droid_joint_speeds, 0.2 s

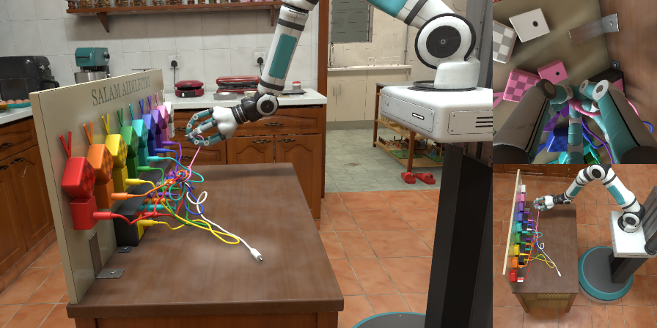R joints 31 47 112 -37 -49 -95, 694 -244 936, 92 -2 -40, -10 95 -29, 5, tips 0 -9 145, 8 -2 143, 4 8 143, -6 11 145, -15 -6 143. Torso joints 722. Base. Camera 515 908 1184, 1 -96 -28, -100 0 -4

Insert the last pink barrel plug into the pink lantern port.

[0.02, 0.03, -0.08, -0.05, 0.03, 0.04, 0.77, 0.000, 0.000, 0.000, 0.000, 0.000, 0.000, 0.000, 0.000, 0.000, 0.000, 0.000, 0.000, 0.000, 0.000, 0.000, 0.000, 0.000, 0.000, 0.00]
